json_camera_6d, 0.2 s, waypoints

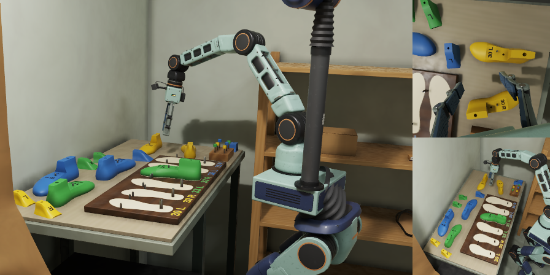R -170 -35 1899, -20 96 17, -12 -20 97, 90. Base. Camera 507, 3 -98 -22
{"arm": {"position": [-0.170, -0.035, 1.899], "rotation": [-0.971, -0.177, -0.159, -0.123, -0.199, 0.972], "gripper": 0.090}, "base": [0.000, 0.000, 0.000]}

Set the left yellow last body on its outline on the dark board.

{"arm": {"position": [-0.193, -0.047, 1.956], "rotation": [-0.972, -0.235, 0.018, 0.069, -0.209, 0.975], "gripper": 0.090}, "base": [0.000, 0.000, 0.000]}
